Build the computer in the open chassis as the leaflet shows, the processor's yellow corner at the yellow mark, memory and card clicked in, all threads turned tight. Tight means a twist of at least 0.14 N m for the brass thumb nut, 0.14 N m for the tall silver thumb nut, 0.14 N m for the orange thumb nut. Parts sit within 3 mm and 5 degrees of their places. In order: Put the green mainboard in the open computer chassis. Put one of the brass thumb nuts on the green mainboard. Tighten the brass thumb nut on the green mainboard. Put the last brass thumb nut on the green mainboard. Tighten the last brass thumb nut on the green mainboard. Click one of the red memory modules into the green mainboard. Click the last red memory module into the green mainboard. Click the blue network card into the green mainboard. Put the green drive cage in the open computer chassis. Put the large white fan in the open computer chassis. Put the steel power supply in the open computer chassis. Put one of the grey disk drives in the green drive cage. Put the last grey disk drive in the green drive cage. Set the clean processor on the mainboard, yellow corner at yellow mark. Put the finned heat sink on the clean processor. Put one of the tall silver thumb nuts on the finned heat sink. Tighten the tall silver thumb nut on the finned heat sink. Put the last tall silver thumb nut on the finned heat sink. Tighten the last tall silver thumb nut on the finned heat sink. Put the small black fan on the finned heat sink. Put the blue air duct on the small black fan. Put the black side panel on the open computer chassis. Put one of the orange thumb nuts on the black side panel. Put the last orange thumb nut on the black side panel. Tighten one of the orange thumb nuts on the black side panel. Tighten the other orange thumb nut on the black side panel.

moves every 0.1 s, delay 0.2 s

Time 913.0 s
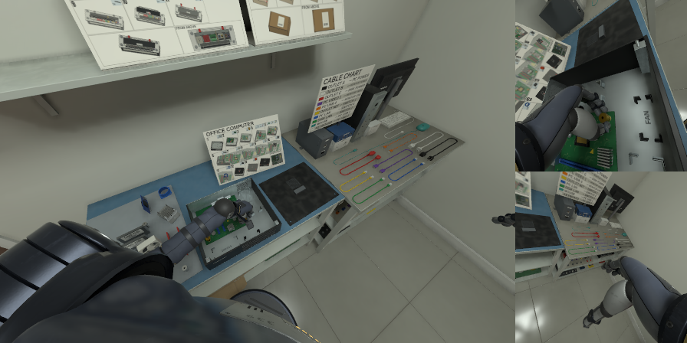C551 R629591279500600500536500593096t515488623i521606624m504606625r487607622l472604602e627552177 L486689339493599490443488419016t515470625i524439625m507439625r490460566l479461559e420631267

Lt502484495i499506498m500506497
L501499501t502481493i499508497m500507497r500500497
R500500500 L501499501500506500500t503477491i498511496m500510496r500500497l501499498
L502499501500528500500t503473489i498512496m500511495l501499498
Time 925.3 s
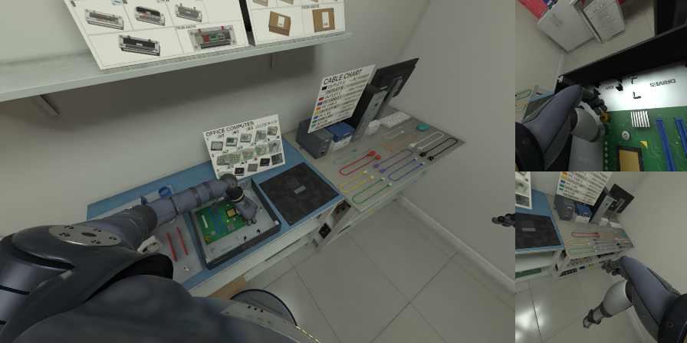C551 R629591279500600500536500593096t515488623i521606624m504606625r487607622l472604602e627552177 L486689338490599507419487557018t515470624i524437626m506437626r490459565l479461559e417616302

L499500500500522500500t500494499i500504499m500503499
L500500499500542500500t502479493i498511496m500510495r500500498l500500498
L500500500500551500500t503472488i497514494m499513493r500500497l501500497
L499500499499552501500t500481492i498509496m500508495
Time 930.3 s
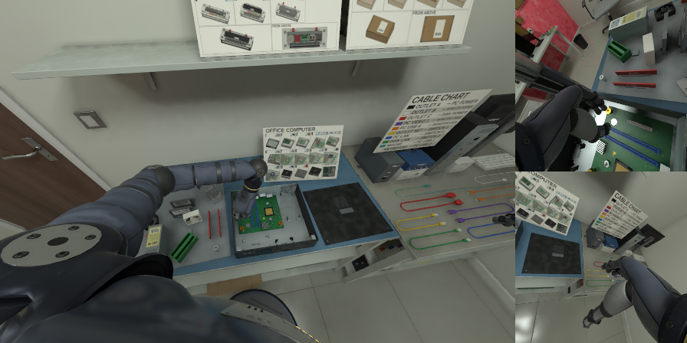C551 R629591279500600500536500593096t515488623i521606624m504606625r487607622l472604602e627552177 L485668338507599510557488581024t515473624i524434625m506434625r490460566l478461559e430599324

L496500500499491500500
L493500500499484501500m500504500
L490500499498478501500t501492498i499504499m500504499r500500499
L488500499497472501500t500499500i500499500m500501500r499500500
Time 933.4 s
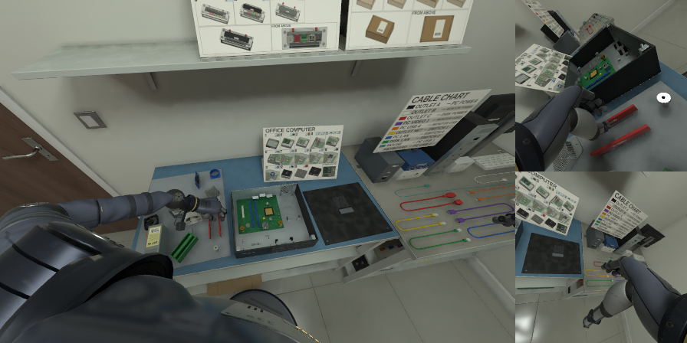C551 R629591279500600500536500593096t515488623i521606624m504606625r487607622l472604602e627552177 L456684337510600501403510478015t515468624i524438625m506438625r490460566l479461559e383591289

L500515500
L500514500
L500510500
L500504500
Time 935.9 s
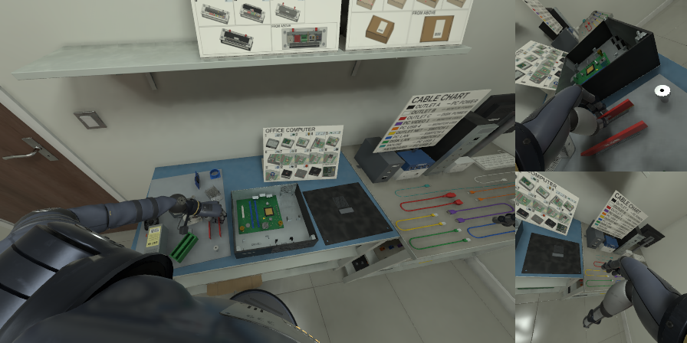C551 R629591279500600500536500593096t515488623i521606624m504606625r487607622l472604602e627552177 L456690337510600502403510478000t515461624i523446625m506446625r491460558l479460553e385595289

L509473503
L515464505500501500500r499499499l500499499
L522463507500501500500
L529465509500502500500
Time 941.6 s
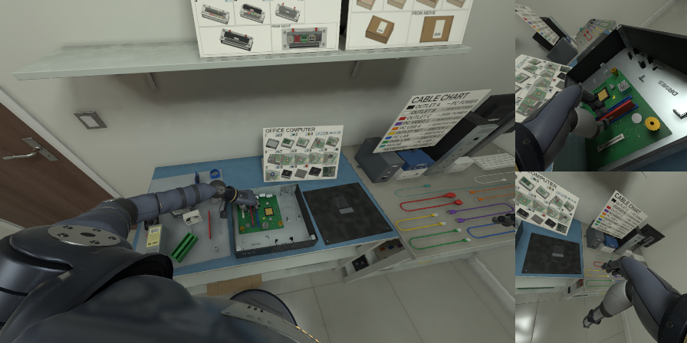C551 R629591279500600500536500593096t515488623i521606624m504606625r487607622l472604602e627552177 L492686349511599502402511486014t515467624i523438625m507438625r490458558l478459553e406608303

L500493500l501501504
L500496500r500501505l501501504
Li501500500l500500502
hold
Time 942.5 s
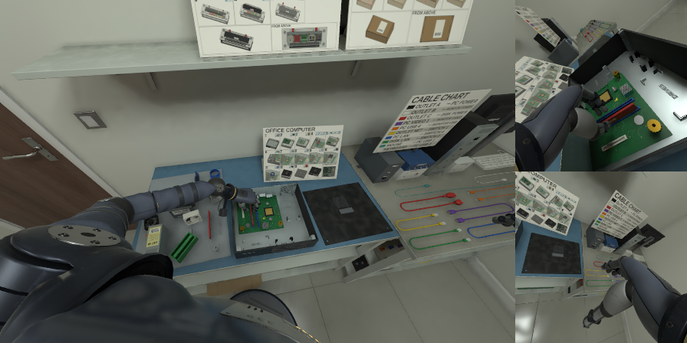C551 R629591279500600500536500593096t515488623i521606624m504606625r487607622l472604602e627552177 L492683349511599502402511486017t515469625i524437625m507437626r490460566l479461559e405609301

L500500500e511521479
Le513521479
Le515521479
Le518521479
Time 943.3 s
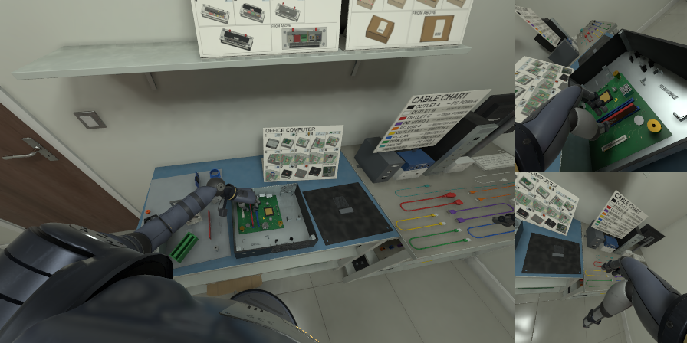C551 R629591279500600500536500593096t515488623i521606624m504606625r487607622l472604602e627552177 L492683349511599502402512486017t515469625i524437625m507437626r490460566l479461559e419627283

Le525513486
L500500500
hold
hold
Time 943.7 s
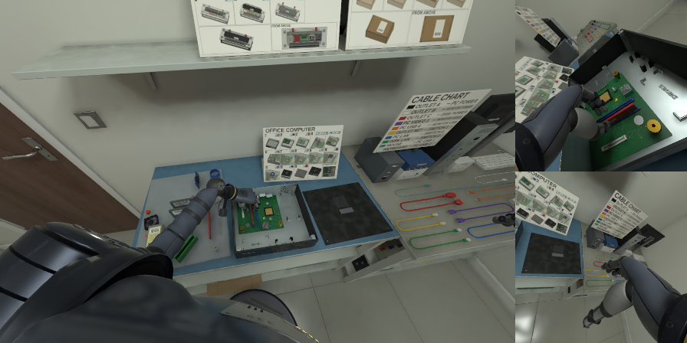C551 R629591279500600500536500593096t515488623i521606624m504606625r487607622l472604602e627552177 L492683348511599502402511486017t515469625i524437625m507437626r490460566l479461559e428632278

hold
L497496499t500499500i500501500m499502500
L493491498
L487484496
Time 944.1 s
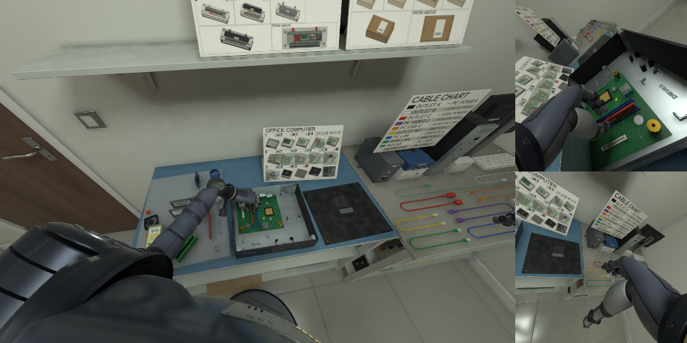C551 R629591279500600500536500593096t515488623i521606624m504606625r487607622l472604602e627552177 L492682348511599502402511486017t515469625i524438625m507437626r490460566l479461559e427632277

L481478495e485496492
L473476492500499500500
L467477491500498500500
L462483489
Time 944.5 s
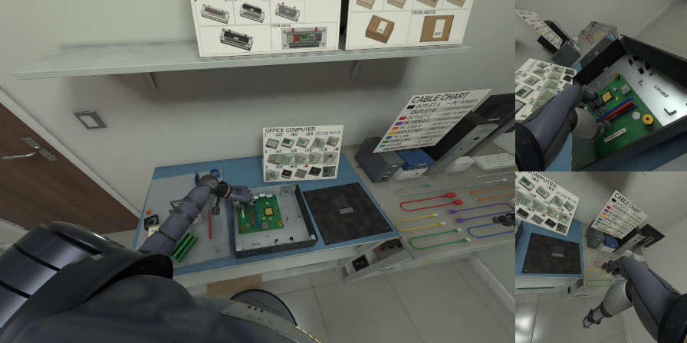C551 R629591279500600500536500593096t515488623i521606624m504606625r487607622l472604602e627552177 L484674346511599502402511485015t515468624i524438625m506439626r490460566l479461559e420630274

L459492488499498500500
L458503488
L458512488500498501500e483492478
L459520488500498501500e488494479
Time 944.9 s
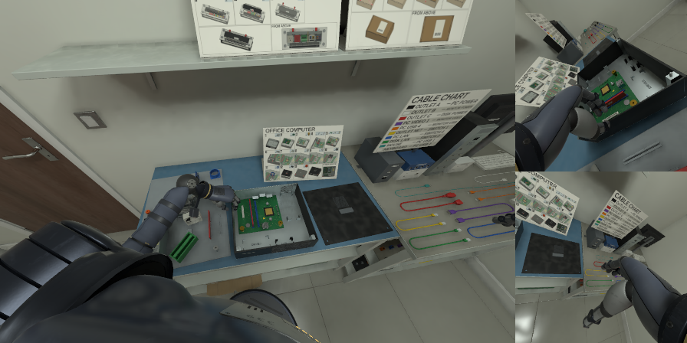C551 R629591279500600500536500593096t515488623i521606624m504606625r487607622l472604602e627552177 L467670341511599502402511482015t515468624i524438625m506439626r490460566l479461559e409626266

L462525489
L468524491500499500500
L474520492
L482515494
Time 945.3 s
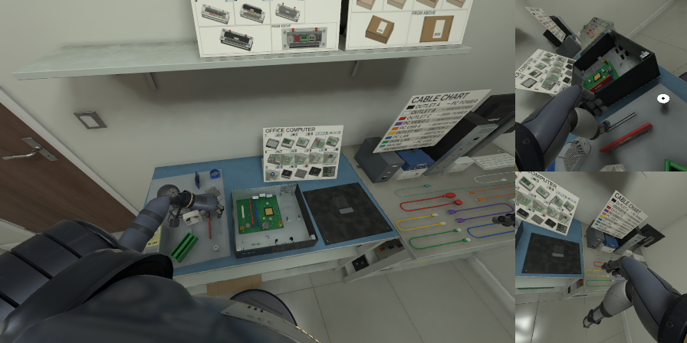C551 R629591279500600500536500593096t515488623i521606624m504606625r487607622l472604602e627552177 L450679336511599503403511480015t515468624i524438625m506439626r490460566l479461559e404623258

L489510497500499501500
L494504499
L498501499
hold
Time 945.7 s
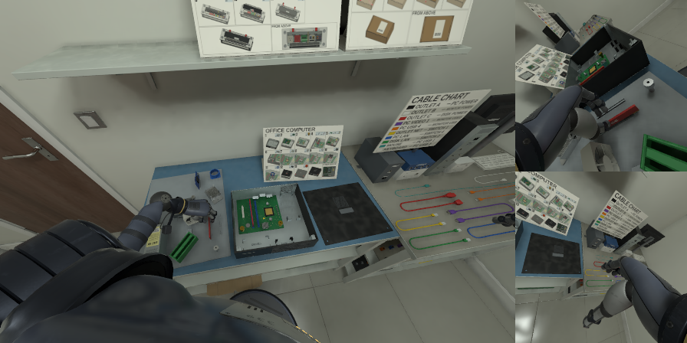C551 R629591279500600500536500593096t515488623i521606624m504606625r487607622l472604602e627552177 L445684335510599503403511479015t515468624i524438625m506439626r490460566l479461559e403623256

hold
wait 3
L500503500
L500506500499500500500
L501512500
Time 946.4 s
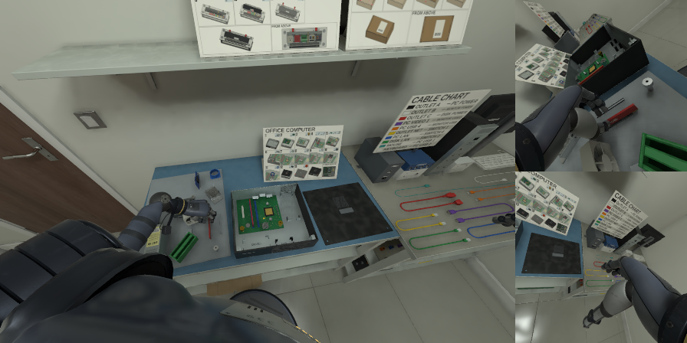C551 R629591279500600500536500593096t515488623i521606624m504606625r487607622l472604602e627552177 L444684334510599503403510479015t515468624i524438625m506439626r490460566l479461559e403623256

L501515501
L500514500
L500509500
L500504500
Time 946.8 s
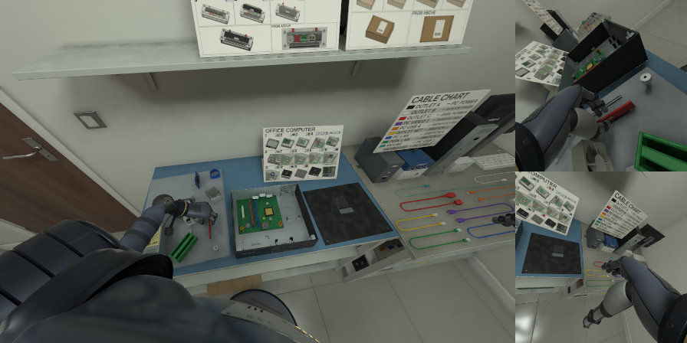C551 R629591279500600500536500593096t515488623i521606624m504606625r487607622l472604602e627552177 L445690334510599502403510479015t515468624i524438625m506439626r490460566l479461559e405624257

hold
hold
Lt500496500i500503500m500505500
Lt500495500i500504500
Lt500495500i500504500m500506500
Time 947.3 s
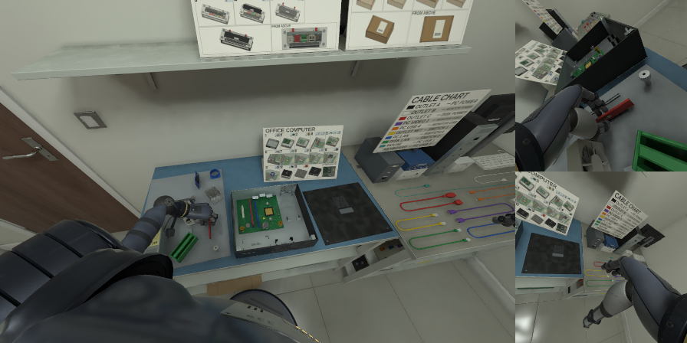C551 R629591279500600500536500593096t515488623i521606624m504606625r487607622l472604602e627552177 L445691335510599502403510479013t515467625i524439625m506439626r490460566l479461559e406624257

Lt500495500i500505500m500506500
Lt500495500i500504500m500506500
Lt499500500i500505500m500501499
Li499505500
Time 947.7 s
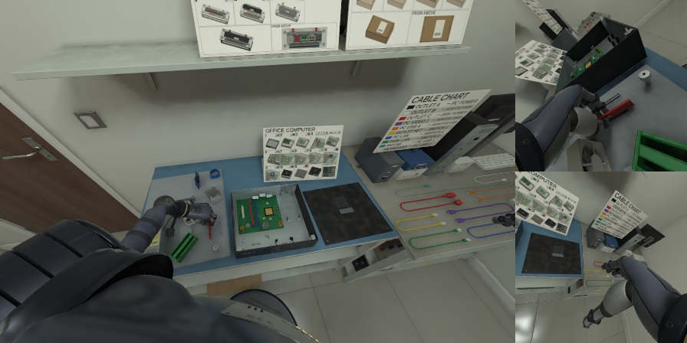C551 R629591279500600500536500593096t515488623i521606624m504606625r487607622l472604602e627552177 L445691335510599502403510479003t515463625i524445625m506446627r490460566l479461559e406624257

Lt500492498i499501499m500504498
Lt501486496i499502499m500507498r500500498l500500498
Lt502482494i499504498m500508497r500500497
Lt502485495i499506498m499509496l501500497
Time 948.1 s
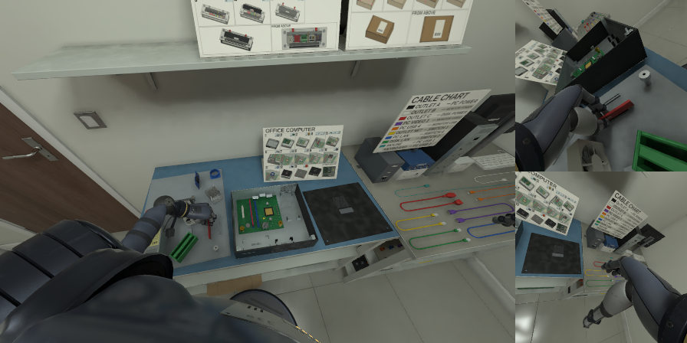C551 R629591279500600500536500593096t515488623i521606624m504606625r487607622l472604602e627552177 L445691335510599502403510479001t515462625i524445626m506446626r490460566l479461559e406624257

Lr500500497
Lt501486495i498506497r500500497l501499498
Ll500499498
Lr500500497l500500498
L500498500i499505498l500500498
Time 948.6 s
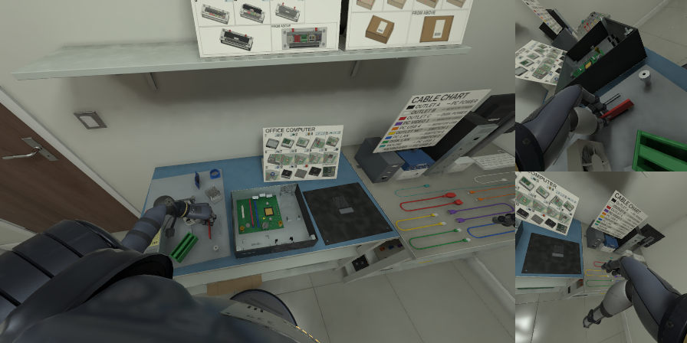C551 R629591279500600500536500593096t515488623i521606624m504606625r487607622l472604602e627552177 L445691335510599502403510479000t515461625i524446625m506446626r490460561l479460555e406624257

L501495500r500499497l500499498
L504489501
L509482503
L518475505500501499500r499499498l500499498
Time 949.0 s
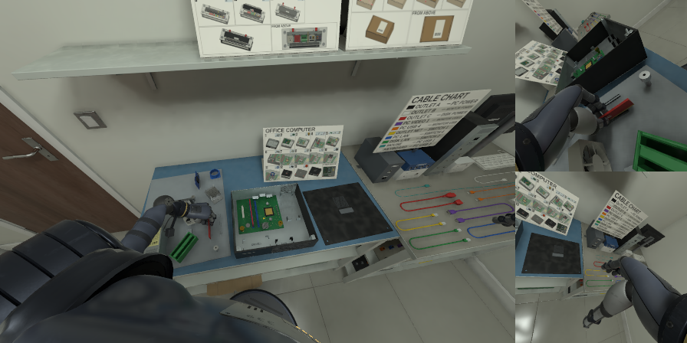C551 R629591279500600500536500593096t515488623i521606624m504606625r487607622l472604602e627552177 L445690334510600502403510479000t515461625i524446625m506446626r491459558l479459553e405624257

L526471507
L533469510500501500500
L539469511m500509495r500498499
L542474511500502500500e515508520
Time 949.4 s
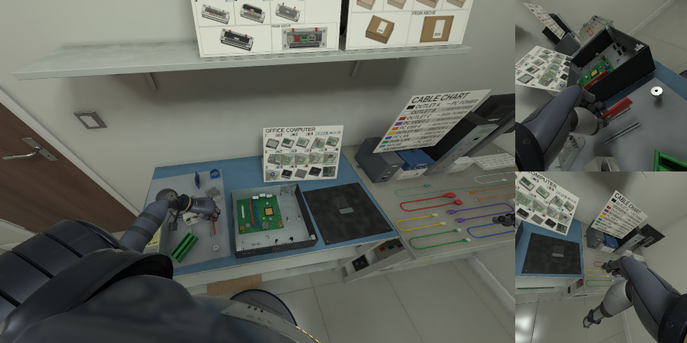C551 R629591279500600500536500593096t515488623i521606624m504606625r487607622l472604602e627552177 L454679337510599502403511480000t515461625i524445625m506447626r490458556l478458551e405624261

L543481512e520510522
L544492512499502499500e524510523
L545502513e528510523
L545513513500502500500e531510520
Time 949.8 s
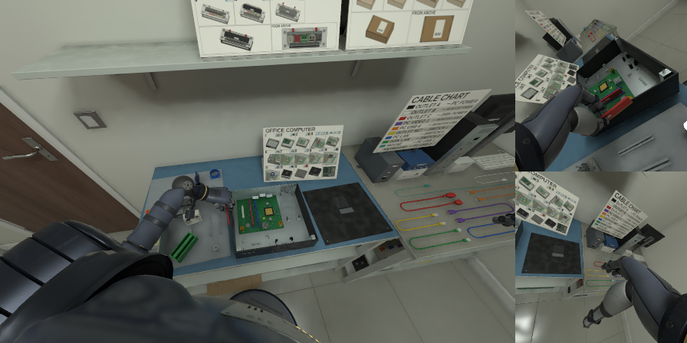C551 R629591279500600500536500593096t515488623i521606624m504606625r487607622l472604602e627551177 L472669342510599502402510482000t516461625i524445625m507447626r490457555l478458551e413628270

L544520512
L538525510
L530526508501501500500
L520524505
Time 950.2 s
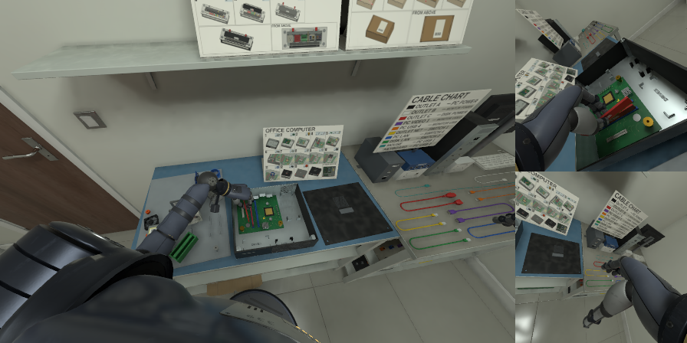C551 R629591279500600500536500593096t515488623i521606624m504606625r487607622l472604602e627552177 L491675348510599501402510485000t516461625i524445625m507447626r490457555l478458550e427631278

L511520503
L504513501500500499500
L501507500
hold
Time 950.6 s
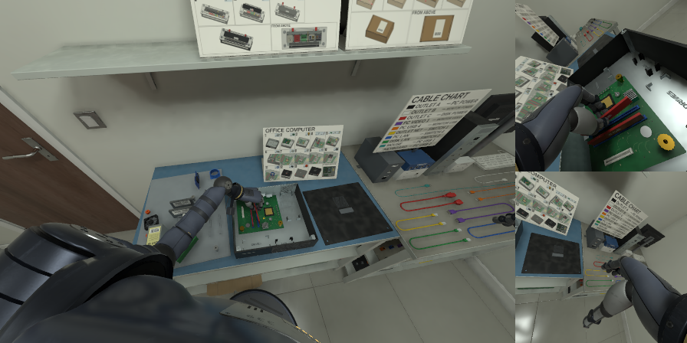C551 R629591279500600500536500593096t515488623i521606624m504606625r487607622l472604602e627552177 L499685350510599501402510485000t516461625i524445625m507447626r490457555l478458550e433632280

hold
hold
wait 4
L500500500500502501500
L500500500500503501500
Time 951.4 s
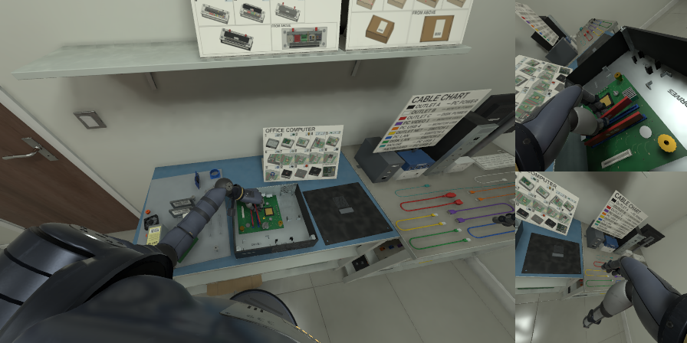C551 R629591279500600500536500593096t515488623i521606624m504606625r487607622l472604602e627552177 L499686350511599501402511485000t516461625i524445625m507447626r490457555l478458550e433632280

L500501500500504501500
L500501500500506502500
L500501500500506502500
L500502500500505501500i499505498m498510495
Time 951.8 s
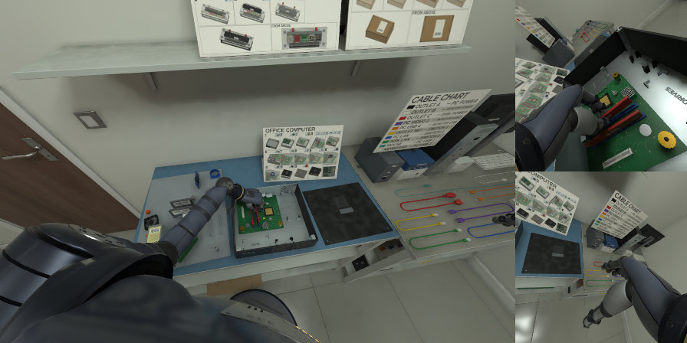C551 R629591279500600500536500593096t515488623i521606624m504606625r487607622l472604602e627552177 L499686350509600500401509492000t516461625i524445625m507447626r490457555l478458550e433632283

L500505499
L500506500500501500500
L500504500
L500503500
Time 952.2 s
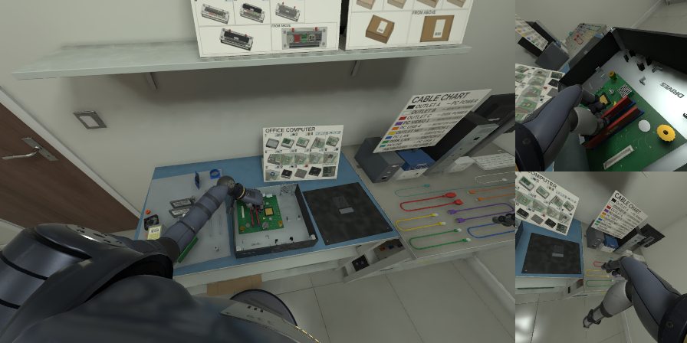C551 R629591279500600500536500593096t515488623i521606624m504606625r487607622l472604602e627552177 L499688350508600500400508497000t516461625i524445625m505448625r490457555l478458550e433631284

L500502500
hold
hold
hold
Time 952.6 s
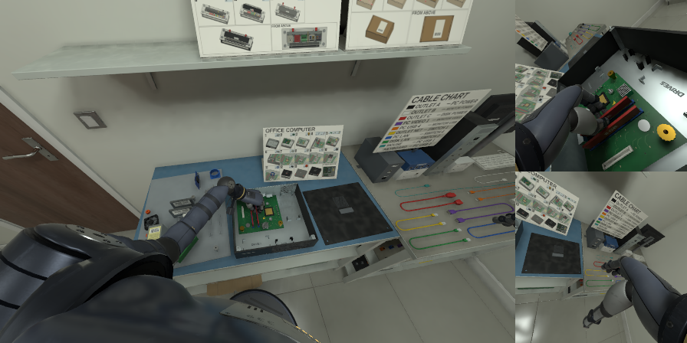C551 R629591279500600500536500593096t515488623i521606624m504606625r487607622l472604602e627552177 L499689350508600500400508497000t515461625i524445625m505448625r490457555l478458550e434631285

hold
L500502500t502476490i498510496m500513492r500501501l500501501
L500503500t504464481i496516493m499519488
L500504500t505460477i496518491m499521486
L500506500
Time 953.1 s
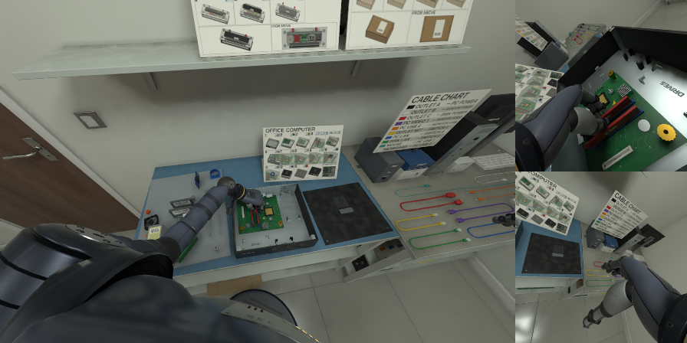C551 R629591279500600500536500593096t515488623i521606624m504606625r487607622l472604602e627552177 L499689350508600500400508497000t516461625i524445625m505448625r490457556l478459551e434631285

L500508500i498519491r500499500l501499500
L499511500t504461478i500519491m498522486
L499512500
L499512499t504460476m498519488r499500499
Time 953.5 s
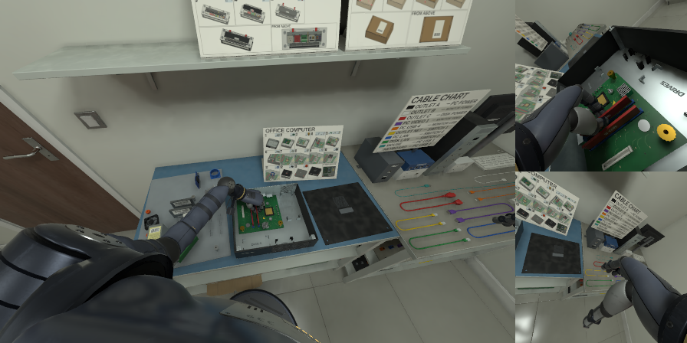C551 R629591280500600500536500593096t515488623i521606624m504606625r487607622l472604602e627552177 L499689351508600501400508497000t516460624i523446625m506448625r490457556l478458551e434631286

L499510499
L499507499
L499503499
L500500499
